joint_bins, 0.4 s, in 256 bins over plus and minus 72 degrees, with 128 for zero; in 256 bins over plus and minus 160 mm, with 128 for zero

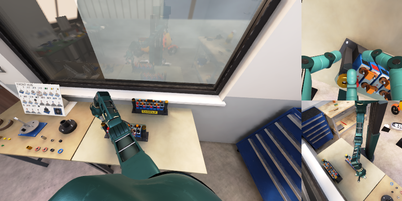R joints -68 54 48 31 -77 128, 257 582 1008, 0 0 -100, 49 -87 0, 37, tips 0 -30 152, 25 15 152, -19 11 150. Torso joints 754. Base. Head 34 46. Camera 97 46 1651, 57 39 -72, 56 -83 0

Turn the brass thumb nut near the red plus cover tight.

127 120 145 127 121 133 81 128 128 128 128 128 128 124 131 129 128 128 128 128 128 128
